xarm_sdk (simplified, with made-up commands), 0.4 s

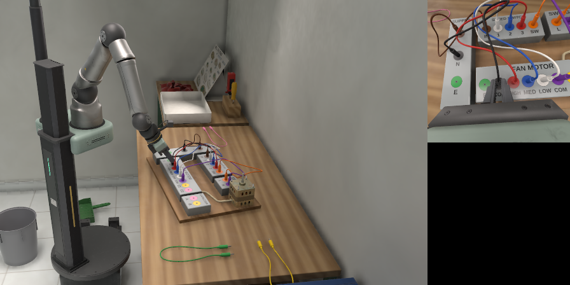R 99 -500 938, 48 -27 -83, -49 -87 0, 11. Base. Camera -1079 -1639 1805, 71 55 -43, 63 -77 5
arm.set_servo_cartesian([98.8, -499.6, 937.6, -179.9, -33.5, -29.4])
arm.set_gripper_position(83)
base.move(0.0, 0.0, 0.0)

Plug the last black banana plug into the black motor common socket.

arm.set_servo_cartesian([98.3, -499.6, 938.5, -180.1, -33.7, -29.3])
arm.set_gripper_position(175)
base.move(-0.1, -0.1, 0.0)
